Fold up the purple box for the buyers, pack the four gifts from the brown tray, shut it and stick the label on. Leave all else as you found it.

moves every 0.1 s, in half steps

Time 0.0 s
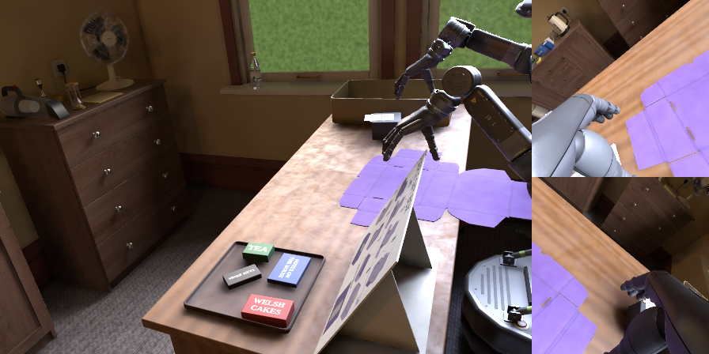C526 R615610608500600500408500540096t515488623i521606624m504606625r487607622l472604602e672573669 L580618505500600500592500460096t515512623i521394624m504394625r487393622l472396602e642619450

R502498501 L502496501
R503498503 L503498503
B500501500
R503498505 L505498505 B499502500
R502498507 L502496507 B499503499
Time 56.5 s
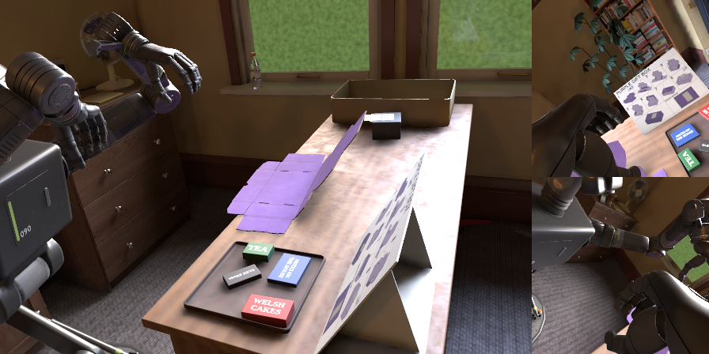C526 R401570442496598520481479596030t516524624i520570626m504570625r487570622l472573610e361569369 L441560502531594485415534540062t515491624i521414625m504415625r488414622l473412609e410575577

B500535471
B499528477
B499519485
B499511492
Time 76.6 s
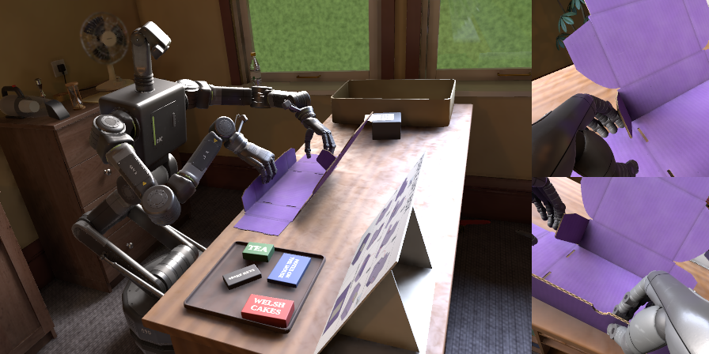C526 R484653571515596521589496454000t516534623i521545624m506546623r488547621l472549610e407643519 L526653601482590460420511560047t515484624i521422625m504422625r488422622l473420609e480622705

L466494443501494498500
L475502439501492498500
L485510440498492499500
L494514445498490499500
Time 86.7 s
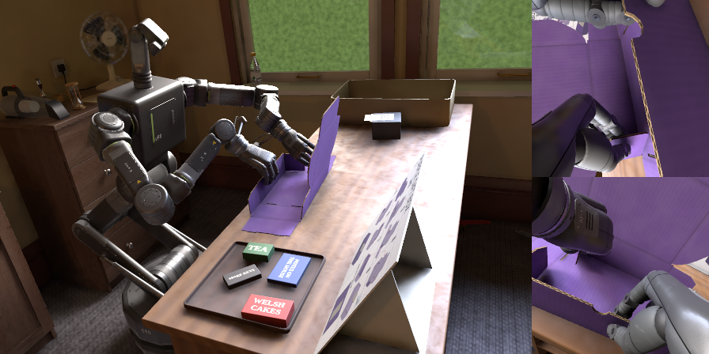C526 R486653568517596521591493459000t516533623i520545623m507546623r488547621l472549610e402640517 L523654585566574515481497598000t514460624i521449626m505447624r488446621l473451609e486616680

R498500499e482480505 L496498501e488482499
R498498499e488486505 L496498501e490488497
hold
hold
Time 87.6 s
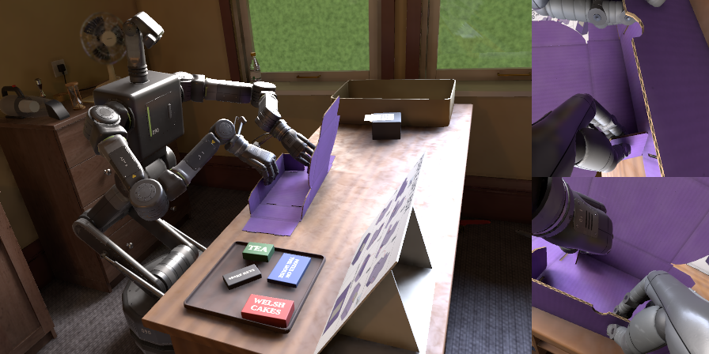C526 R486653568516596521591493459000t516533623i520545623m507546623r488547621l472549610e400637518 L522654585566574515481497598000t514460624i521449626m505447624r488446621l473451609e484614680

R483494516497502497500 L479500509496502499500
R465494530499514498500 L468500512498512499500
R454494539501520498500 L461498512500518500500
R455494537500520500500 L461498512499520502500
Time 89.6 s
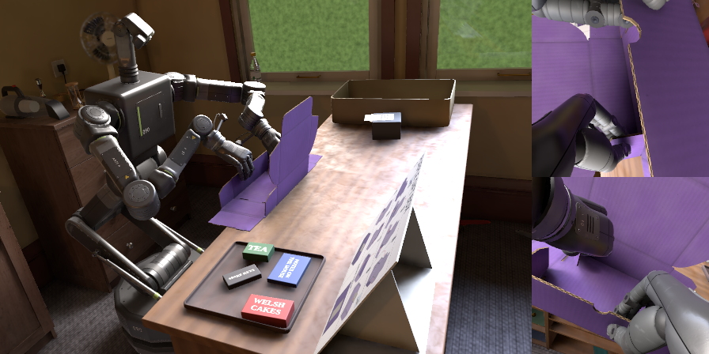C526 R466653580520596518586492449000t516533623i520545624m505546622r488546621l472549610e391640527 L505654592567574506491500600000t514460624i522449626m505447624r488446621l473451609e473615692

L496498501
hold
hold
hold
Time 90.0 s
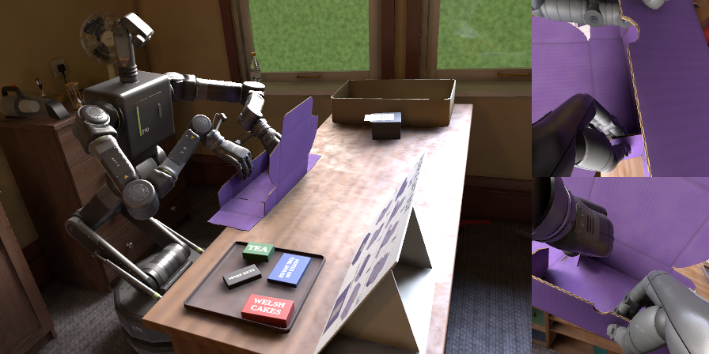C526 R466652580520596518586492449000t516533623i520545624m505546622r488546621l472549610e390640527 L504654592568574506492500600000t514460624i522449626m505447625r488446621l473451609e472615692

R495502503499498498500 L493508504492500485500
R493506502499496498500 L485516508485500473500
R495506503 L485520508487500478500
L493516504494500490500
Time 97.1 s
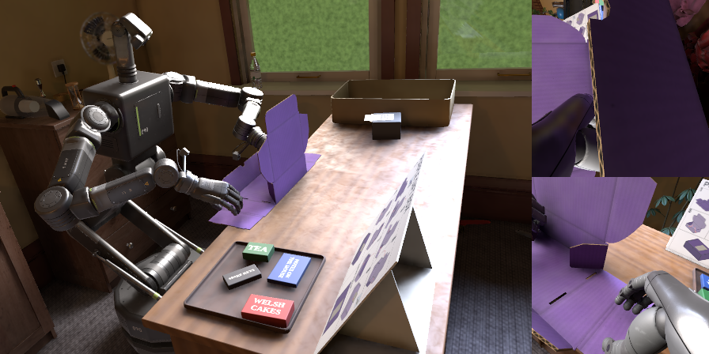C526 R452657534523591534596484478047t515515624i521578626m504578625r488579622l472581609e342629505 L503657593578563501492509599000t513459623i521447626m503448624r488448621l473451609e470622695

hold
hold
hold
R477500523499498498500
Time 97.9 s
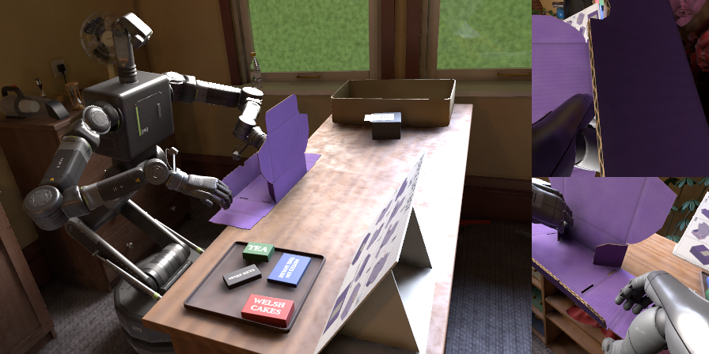C526 R443658546527591533596478482047t515515624i521578626m504578625r488579622l472581609e335628505 L503657593578563501492509599000t513459623i522447626m503448624r488448621l473451609e470622695

R524506563496492493500
R551502533495486495500
R565498499493478496500
R567488489486464498500
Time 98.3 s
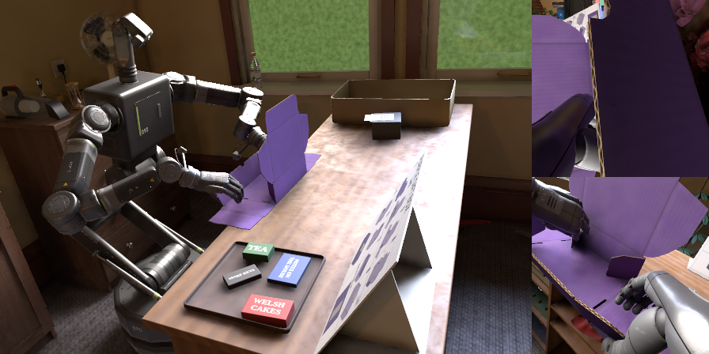C526 R452658551527591532596474492047t515515624i521578626m504578625r488579622l472581609e344635508 L503657593578563500492509599000t513459623i522447626m503448624r488448621l473451609e470622695

R564478501480450499500t500501500
R559472520478442496500
R553474533479440494500
R546480544483440493500t500503500
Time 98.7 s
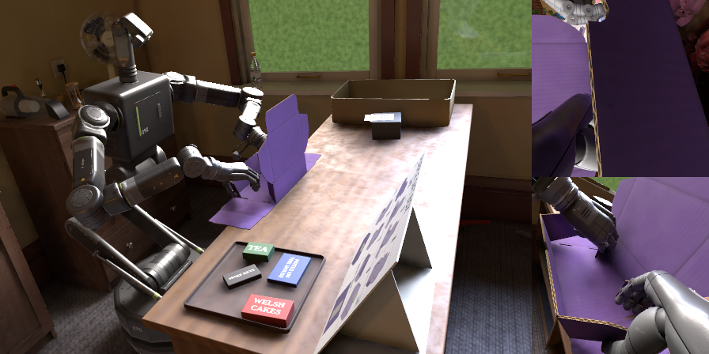C526 R464654554517595527591474531049t515514624i521578626m504578625r488579622l472581609e362632508 L503657593578563501492509599000t513459623i522447626m503448624r488448621l473451609e470622695

R538484550489442495500
R529490552497450497500t500504500
R523494552504460501500
R516498548509472507500
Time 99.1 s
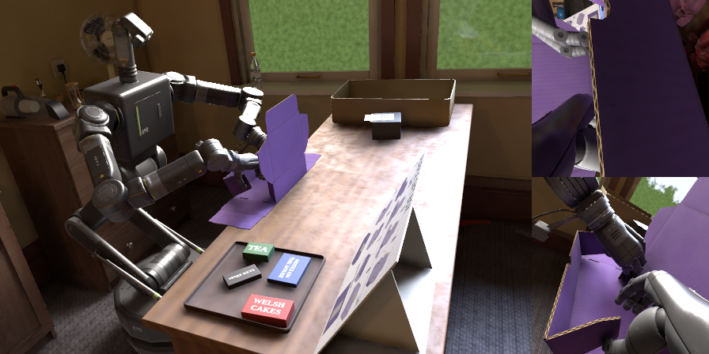C526 R470652564509595529574474562047t515515625i521578626m504578625r488579622l473580609e378632513 L503657593578563501492509599000t513459623i522447626m503448624r488448621l473451609e470622695

R510502546511480511500
R505506543513488512500
R500510539515494512500
R495514534515496512500
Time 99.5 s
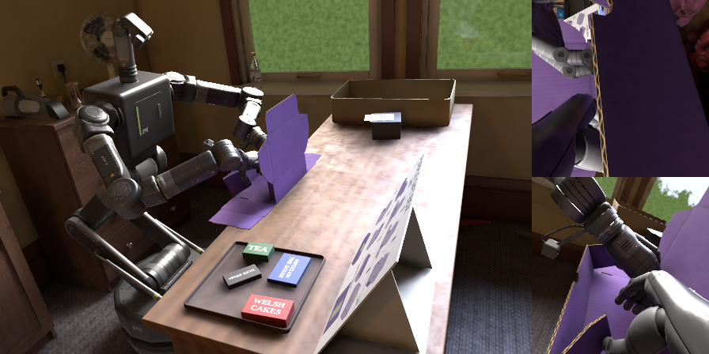C526 R471654574497592539569474567046t515516625i521578626m504578625r488579622l473580609e385634518 L503657593578563500492509599000t513459623i522447626m503448624r488448621l473451609e470622695

R492512529516496511500t500502499
R495508519512496508500
R497498510
R505462489501506496500
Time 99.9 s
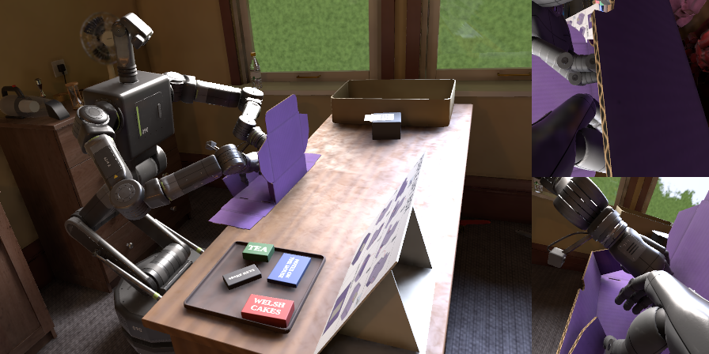C526 R470655578492589545569472567045t514518624i521578626m504578625r488579622l473580609e386636520 L503657593578563500492509599000t513459623i522447626m503448624r488448621l473451609e470622695

R508424469499516489500t501499500
R501414451498530483500 Lt506466482i497526487
R481434447500542479500t501498501e423482450
R455462444500550477500e384492445
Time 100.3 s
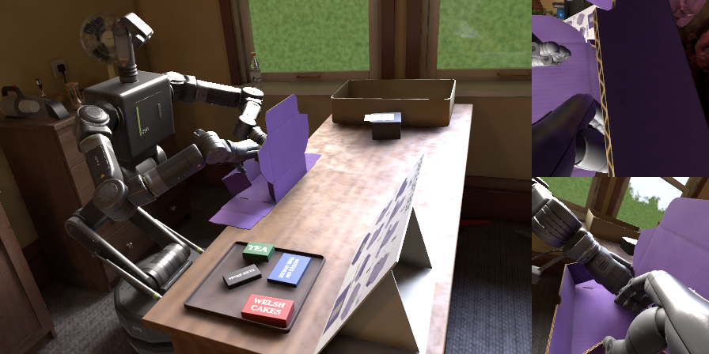C526 R470640568514589544579463549046t515516624i521578626m504578625r488579622l473580609e378632513 L503657593578563500492509599000t513459623i521447626m503448624r488448621l473451609e470622695

R436478445504554478500e362494450
R427492449506554479500
R430492454505550481500
R454492473503530488500
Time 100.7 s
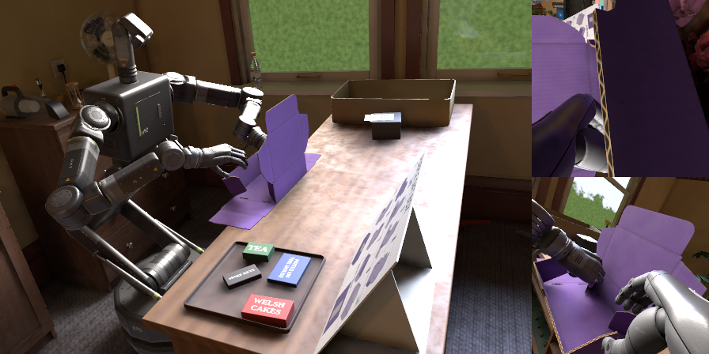C526 R456637558541584537585450518046t515516625i521578626m504578625r488579622l473580609e350630505 L503657593578563500492509599000t513459623i521447626m503448624r488448621l473451609e470622695

R484496491501510496500
hold
hold
hold
hold
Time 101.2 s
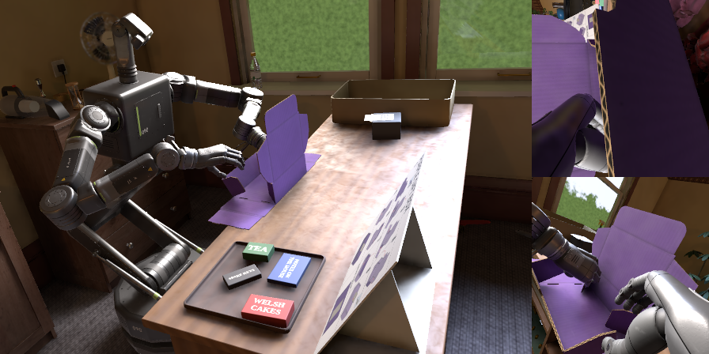C526 R456637557542583536585450517046t515516625i521578626m504578625r488579622l473580609e346629505 L503657593578563500492509599000t512459623i521447626m503448624r488448621l473451609e470622695

Re499490496
Re499476489
Re498464485
Re498462485
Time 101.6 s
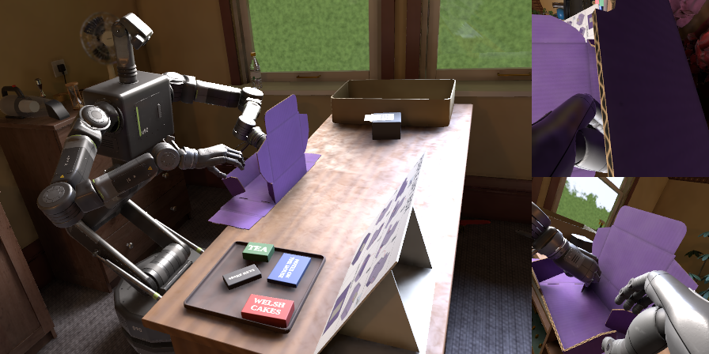C526 R456637557542583536585450517046t515516625i521578626m504578625r488579622l473580609e346625503 L503657593578563500492509599000t512459623i521447626m503448624r488448621l473451609e470622695

Rt500499500m500501500l500501500e497462487
R488506497499510496500t500493500i500506500m500506500r499506500l500506500e479474492
R471516492497522487500t500488500i500512500m500512500r499512500l501508500e451500503 L499518504
R458524493495530482500t500484500i500516500m500516500r500516500l500511499e434528515 L499520504
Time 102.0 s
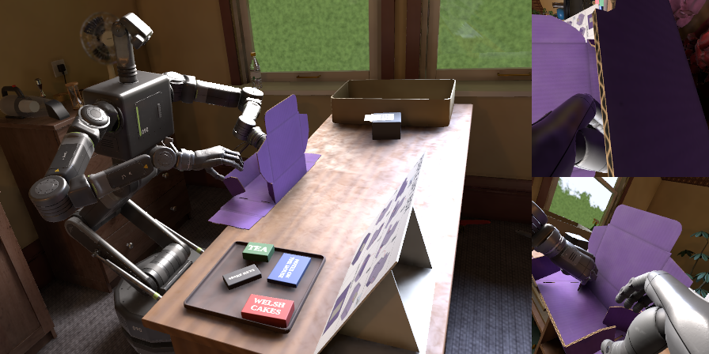C526 R454639556547582532584447511057t515511625i521583626m504583625r487584622l473586609e342620501 L503657593578563500492509599000t512459623i521447626m503448624r488448621l473451609e470622695

R455526492495532480500t500485500i500515500m500515500r500514500l500510497
R456526488493534479500r500510500e430556537
R456530486493536479500l500506497e433558542
R454530485494540478500e430562551
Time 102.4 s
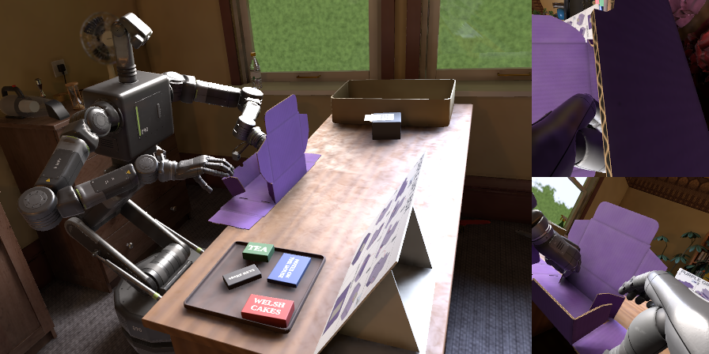C526 R445644553564575516576436495087t515496625i521598626m504598625r487599622l473593608e327630508 L503657593578563500492509599000t512459623i521447626m503447624r488448621l473451609e470622695

R450532486492542475500e426576575 Lt507465481i498525488
R445534487493546473500e415594607
R444538485491548473500e408602645
R445538483490548475500l499503499
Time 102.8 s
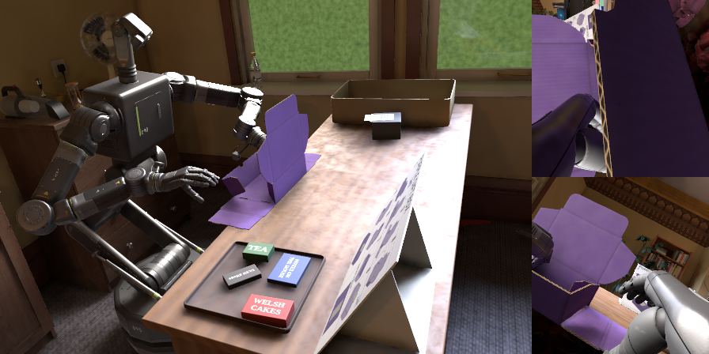C526 R434650550578561491558422477087t515495625i521598626m504598625r487599622l473596606e310647528 L503657593578563500492509599000t512459623i521447626m503447624r488448621l473451609e470622695

R447542483492548477500
R456556486493538479500e446550668
R469574492494526486500e471524612 L499520502
R486590496496512493500e494510546
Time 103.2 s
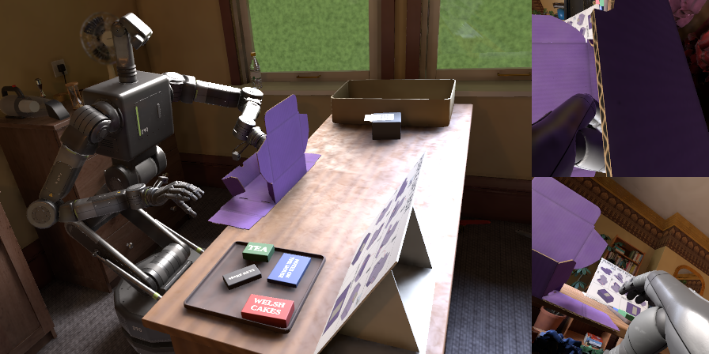C526 R425661546581549467539414468087t515495625i521598626m504598625r487599622l472599605e298658560 L503657593578563500492510599000t513459623i521447626m503447624r488447621l473451609e470623695

R498598499e509508505
R512604495e527514485
R524600488
R534568480
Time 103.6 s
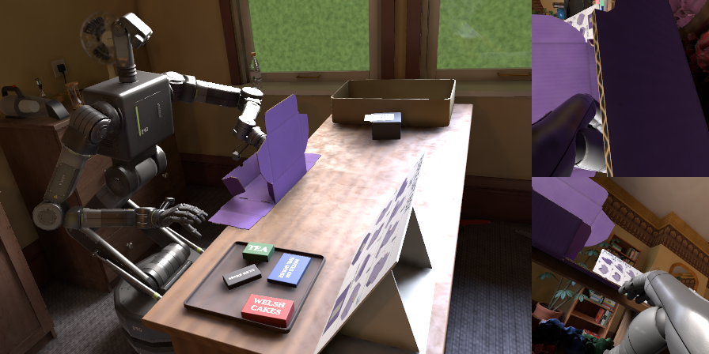C526 R426681545581547465537413468087t515495625i521598626m504598625r487599622l472599605e303661559 L503657593578563500492509599000t513459623i521447626m503447624r488447621l473451609e470622695

R540530476
R549504474
R551498473
R539488480
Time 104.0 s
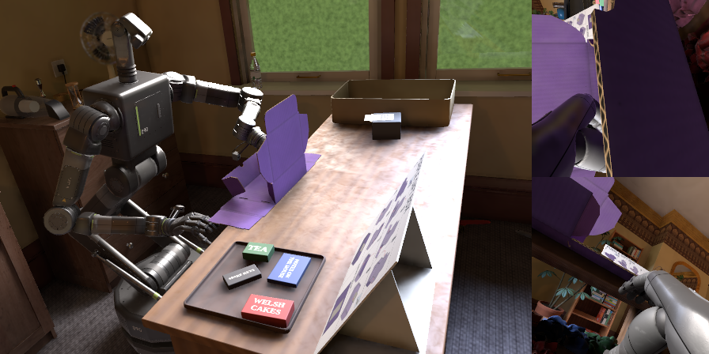C526 R435685540581548465537413467087t515495625i521598626m504598625r487599622l472599605e312665557 L503657593578563500492509599000t512459623i521447626m503447624r488447621l473451609e470622695

R518476488501500502500
R501462496505498504500
R497456497510494503500
R499450498512492503500
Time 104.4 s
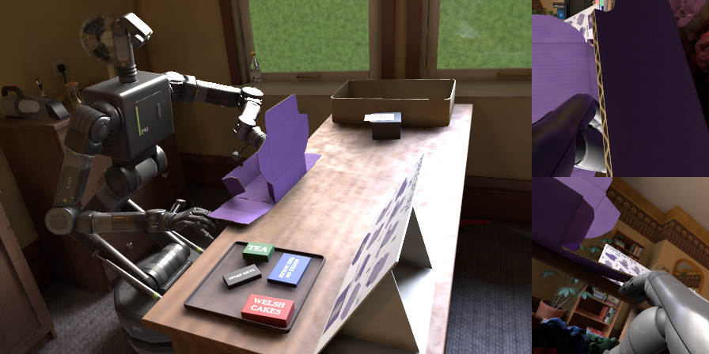C526 R437679538580550468539415465087t515495625i521598626m504598625r487599622l472599605e311665558 L503657593578563500492509599000t513459623i521447626m503447624r488447621l473451609e470622695

R502446499512492503500e491500518
R507442504512494503500m500501500
R512440509510498503500
R514438516509498505500 L500512500
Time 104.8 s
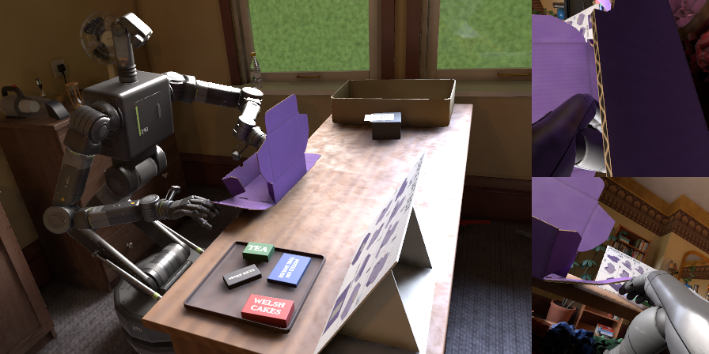C526 R437669539581554475542418461087t515495625i521598626m504598625r487599622l472599605e310665558 L503657593578563500492509599000t513459623i521447626m503447624r488447621l473451609e470622695

R514440525509500507500i500501499 L500502500
R515444529510500509500 L502494499
R516446533510500509500i500502499 L502490499
R518452540508502510500 L502492499
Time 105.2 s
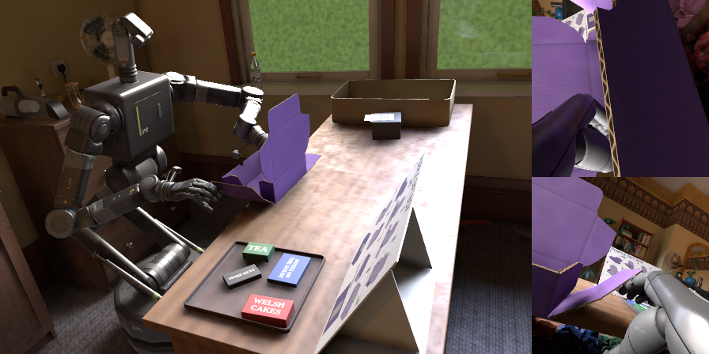C526 R441656545578560480547424455087t515495625i521598625m504599625r487599622l472599605e316665549 L503656593577564501492508599000t513459623i521447626m503447624r488447621l473451609e470621694

R521454545505504512500e569524496
R522458548505504512500e580528510
R522466548503504511500e579528522
R515478535e556520522
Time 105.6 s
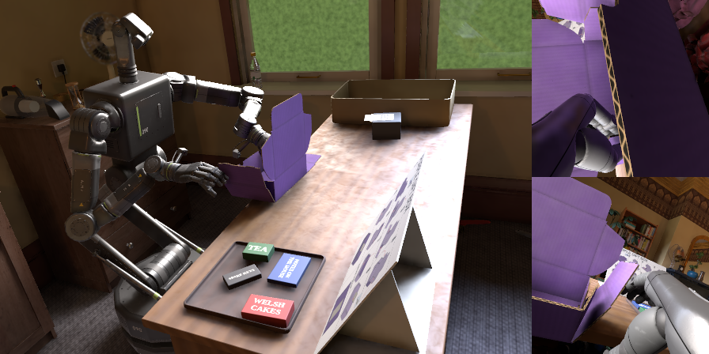C526 R445648554572566480551430451088t515495625i521599625m504599625r487599622l472599605e331670551 L503656593577564501492508599000t514459623i521447626m503447624r487447621l473451609e470621694

R506490516501502504500e526508509
Re506500502
R498498499500500500500
hold
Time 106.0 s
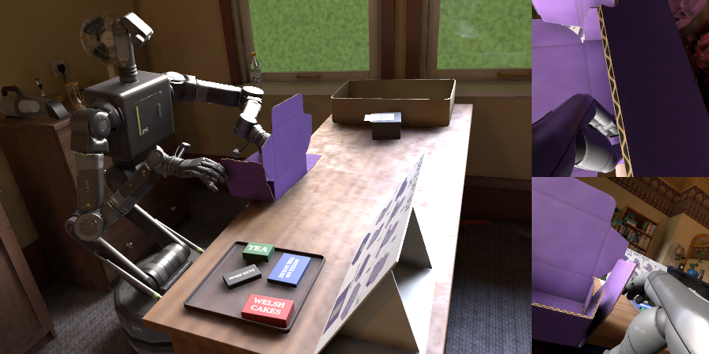C526 R446647556571568479552431450088t515495625i521599625m504599625r487599622l472599605e335671553 L503656593577564501492508599000t514459623i521448626m503447624r487447621l473451609e470621694

hold
hold
R499498498i501500500 L498500499
hold
hold
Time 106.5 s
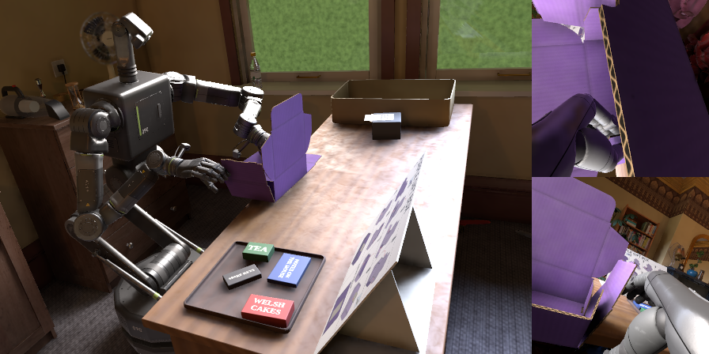C526 R445647556571568479552431450088t515495625i521598625m504599625r487599622l472599605e335671552 L503656593577564501492508599000t514459623i521448626m503447624r487447621l473451609e470621694

hold
R514494516505510495500t500503500i500495500m500496500r500496500l500496502 Lt505466481i497524488r501504498
R528488528508518488500t500509500i500489500m500490500r500491500l500492504
R532490534503512480500t500511500i500488500m500488500r500489500l500490504
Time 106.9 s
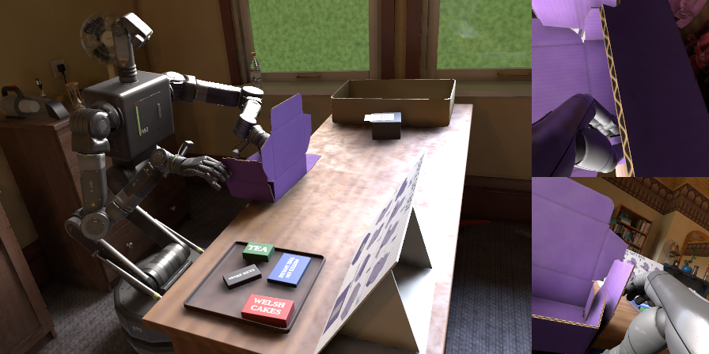C526 R448646558572566477546430445080t515499625i521593625m504595625r487595622l472595607e339674560 L503656592577564501492508599000t514459623i522448626m503447624r488447621l473451609e470621694

R528496526495502474500t500510500i500488500m500488500r500489500l500490502
R522502518490492470500t500502500i500495500m500495500r500491500l500493501
R517506515489486472500t502495500i500496500m500495500r500495500e475496487
R514506510490482476500t502506500i500497500m500499500r500494500l500496500e479492471 L496506499
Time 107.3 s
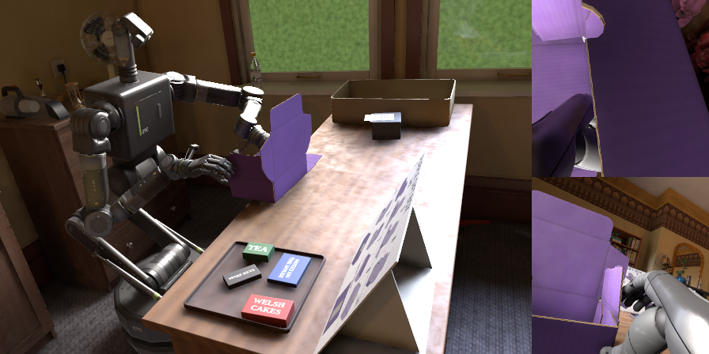C526 R454645562583550476533420450064t514504625i520583625m504584625r487583622l473585609e337674563 L504656593577564501492508599000t514459623i522448626m503447624r488447621l473451609e470621694

R511504507488480482500 L494512500
R511502507486476496500i501498500 L494518500
R511500507485474508500t501508500i501496500m500499500r500497500l500498500 L494522500
R512500508483474518500m500498500l500498500 L494522500
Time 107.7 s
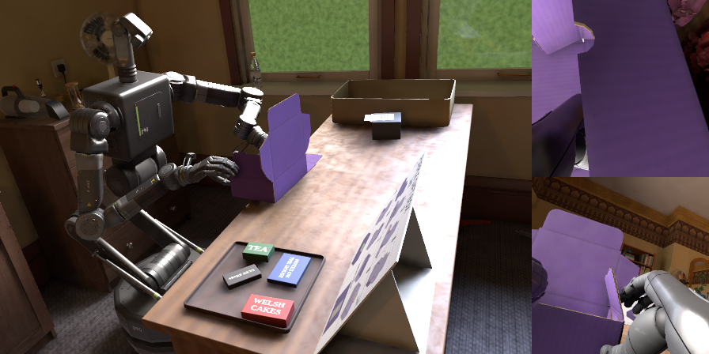C526 R455646564588545485537415462060t514507624i519582625m504583625r487579622l473581609e334671553 L503657593578563501492509599000t513459623i522448626m503447624r488447621l473451609e470622694

R514504510480474526500 L494518500
R514508510477472531500e535448387 L496506499t507465481r500503499
R512510508473468536500 L501494498
R512512503470464542500i502497500 L501492498
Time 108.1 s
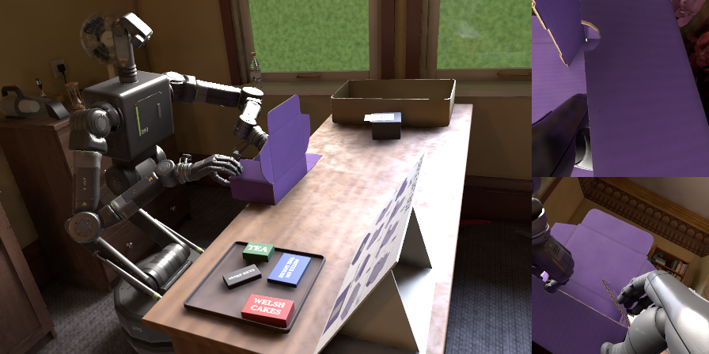C526 R457648566580559493558420484055t514511624i519581625m504582625r487578622l473580609e340662533 L503657593577563501492508599000t513459623i522448626m503447624r488447621l473451609e470622694

R511512499468460549500t500505500i502493500m500497500r500498500l500498500
R506512493471458552500t499504500m500496500r500496500l500496500
R505510489477458552500t498504500r500495500l500495500
R504510486487460546500t497505499i500494499m500496499r500495500l500495500
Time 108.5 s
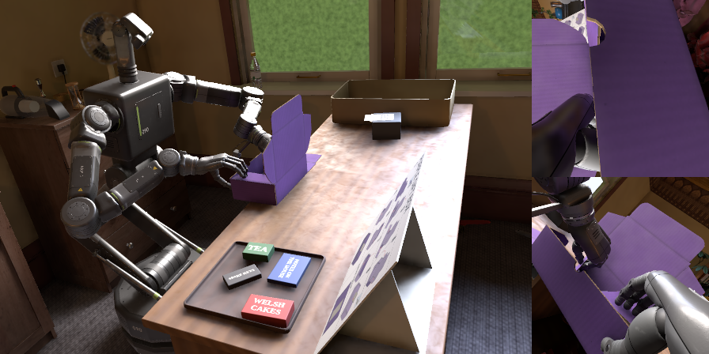C526 R458650565558582499581443517047t516515625i521575625m504579625r487576622l473576609e352640511 L504656593577564501492508599000t513459623i522448626m503447624r488447621l473451609e470621694

R504512486493460542500t499505499m500496499r500498499 Lr501505498
R507516489497456534500t499503500i500498500
R511518491501452527500t499500500i500501500m500499500r501499499e531414471
R513518489504452522500t499498500r501500500e534430480
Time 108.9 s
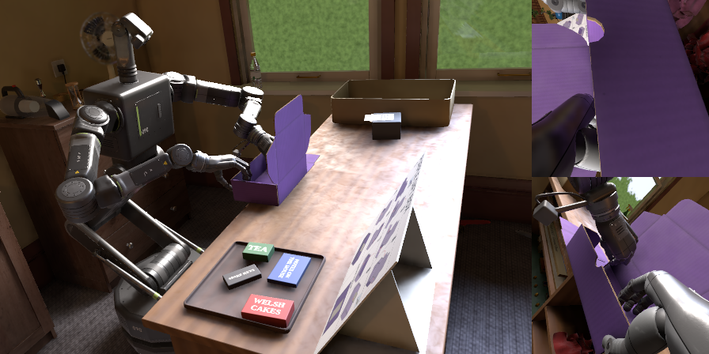C526 R459653564536593510582463544041t516518624i521572625m504576625r487578621l473573609e359622503 L503656592577564501492508599000t514459623i522448626m503447624r488446621l473451609e470621694

R516516488503454519500t499498500i500502501m500501501e536468495
R514514494502456517500t499498500e542508512
R509508498501468511500e530518512
Rt499499500l500501500
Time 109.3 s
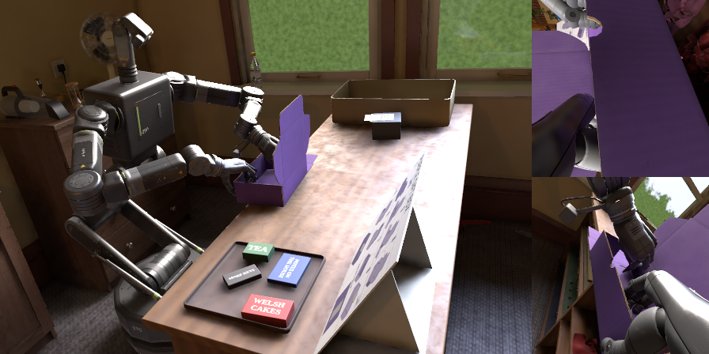C526 R462655562523595519572470563046t516515624i521574626m504577626r488578621l473573609e365619503 L503656592577564501492508599000t514459623i522448626m503447624r488446621l473451609e470621694

R497500503i500501500
R497498503499498502500 L498498501t505466481
hold
R498500501t499500500
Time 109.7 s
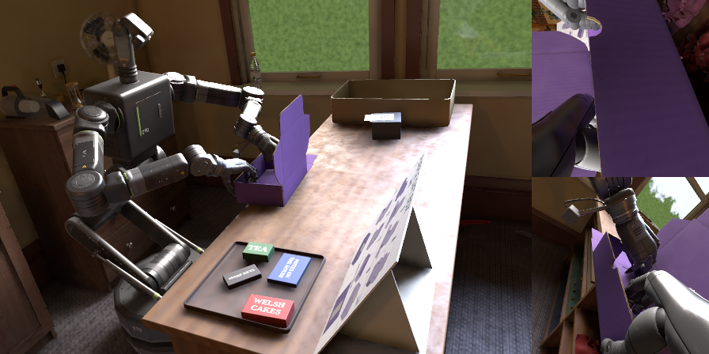C526 R462656563521596520570471565047t516514624i521575626m504578626r488578621l473574609e366619503 L503656592577564501492508599000t513459623i522448626m503447624r488446622l473451609e470621694

Rr499500500
R494500498499502502500t499499500i500502500m500501500r500502500l500503500
R491500493501502504500t499497500i500506500m500505500r500505500l500507500
R493500488498498506500t500495500i500509500m500507500r500507500l500510500
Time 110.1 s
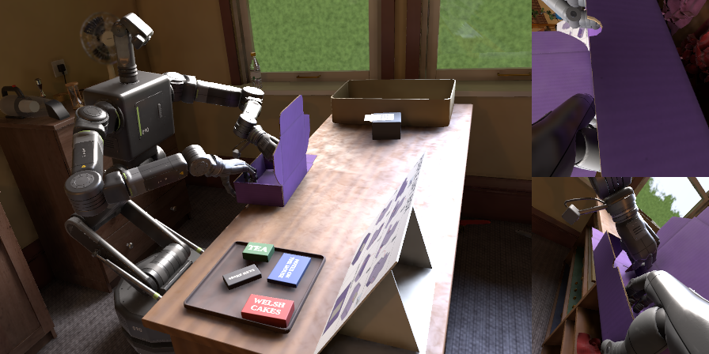C526 R461656562520596520571472565051t515513624i521577626m504580626r488581621l473577609e365619503 L503656592577564501492508599000t513459623i522448626m503447624r488446622l473451609e470621694

R496500484496490505500i500508499m500506499l500511500
R504498486498478501500t500497500r500503500
R509500488498470499500i500502500m500502499r500502500
R519500491499468498500
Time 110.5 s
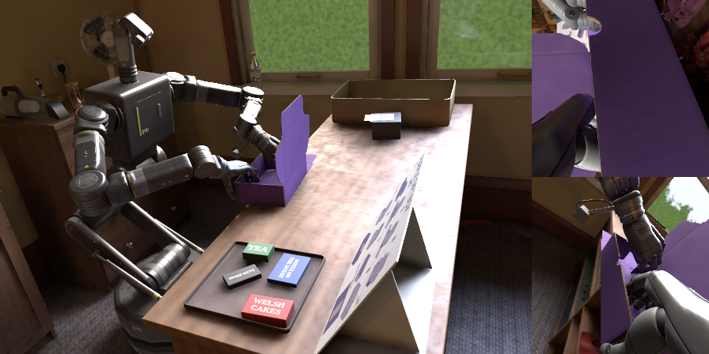C526 R462656559515596521560474576063t515508624i521585625m504587625r488587621l473588609e368620504 L503656592577564501492508599000t513459623i522448626m503447624r488446622l473451609e470621694

R525500492498468499500
R520498495500478500500m500499501
R510498501m500500501r500498500
Rt498510500i500497500m500499500r500494500l500495500
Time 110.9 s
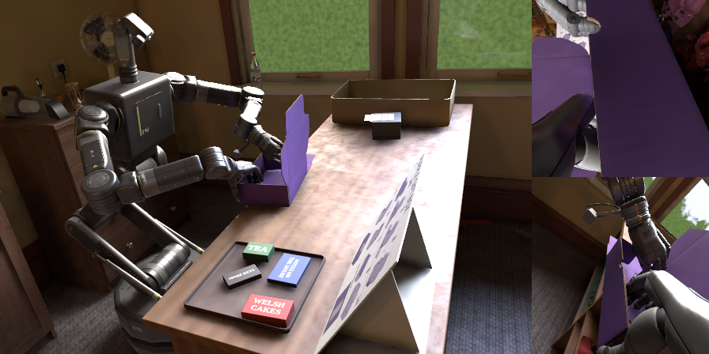C526 R465656558513596523549474583067t517504624i521585626m504588625r488587621l473588609e375621507 L504656593577564501492508599000t513459623i522448626m503447624r488447621l473451609e470621694

Rt498518500i500493500m500497500 Lt504466482i497523489r501506497
R499498502499498498500t499527497i500489499m500494499r500497500
R501498496499488498500t500538493i499484498m500491499r500496500
R504498493498476499500t500539491i499484498m500491499r500494500
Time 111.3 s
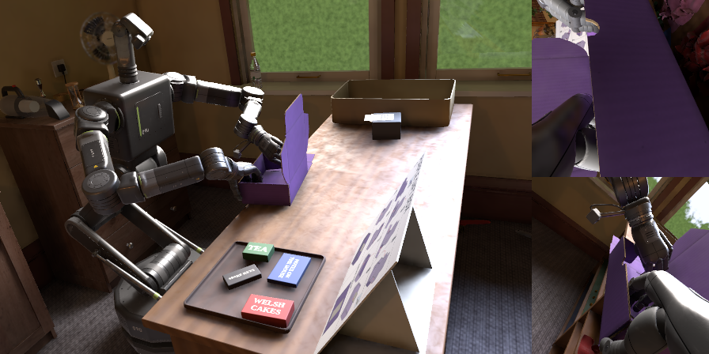C526 R465657556512597523545474586047t519516624i520577625m504581624r488582621l473583609e375621507 L504656593577564502491508599000t513459624i521447626m503448624r488448621l473451609e470621695

R508496494498472499500t500539489i499480496m500488498l499499500
R511494499498474499500t498536488i500479495m500488498r500495500l499494500 Lm501508496r500503498
R508496500498484499500t496534489i501479495m500489499r500495499l500490500
R506496502494492500500t494532489i501483496m500492500r500495499l500489500
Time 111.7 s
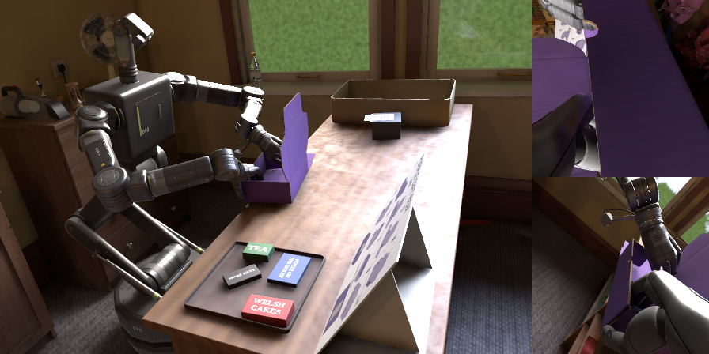C526 R466657554507597523533476591024t522528623i519566623m504569623r488576621l472578610e381621509 L505656594577564502490508599000t513460624i521447626m503448624r488449620l473451609e470621695

R505496505480498505500t494531488i501485496m500494499r500496500l500491500
R506494510464498509500t493531487i501484496m500494499r500496500l500493500e534460505
R505496512455498513500t494531487m500494498l500495500e543450508
R506496510453498514500t495532486i500484495m500494499r500496500l500496500
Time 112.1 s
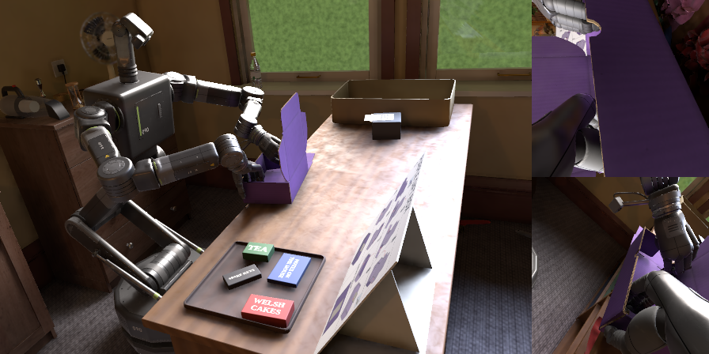C526 R466657554499600499533501595019t519529623i521563624m504564623r488571621l472567610e386615510 L504656593577564502491508599000t513460624i521447626m503448624r488449620l473451609e470621695

R502500507459500512500t496534486i499484495m500494499l500497500
R501500502469500508500t497534485r500497500 Lt504465481i498525488r500502499
R498502499478500506500t497536484i500486495r500497500
R499502498484500504500
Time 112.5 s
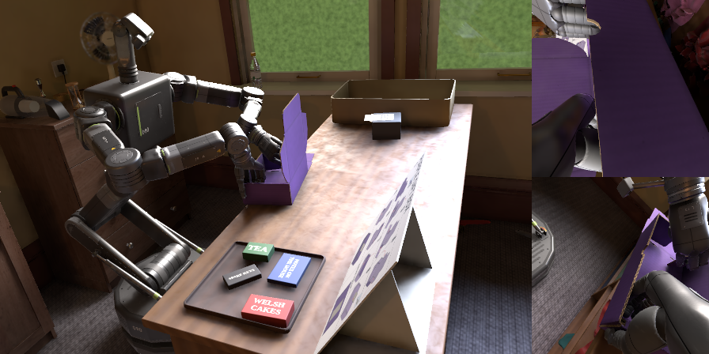C526 R466657553493598482532519593019t517528624i520561623m504564623r488567621l473565610e392610512 L504656593577564502491508599000t513459624i521447626m503448624r488448620l473451609e470622694

R497504497i500487496r500497500
R497504495
R496504493i500488496r500497499
R496504493
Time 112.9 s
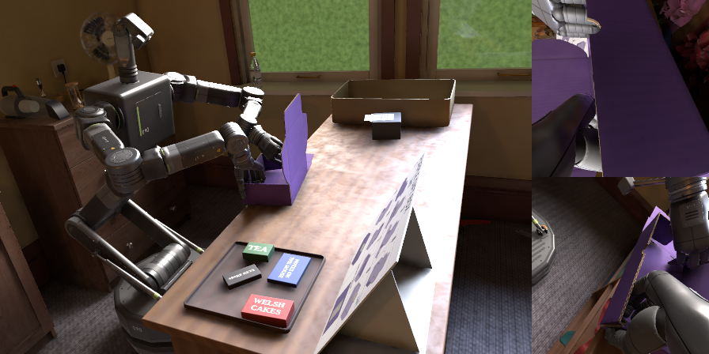C526 R465657553493598481532520593019t516528624i520561624m504565623r488565621l473565610e392609512 L504656593577564501492508599000t513459624i521448626m503448624r488447620l473451609e470622694

R496504493m501493498r500497500
R496504493
R495504495496500501500
R495504495498500499500r500497499
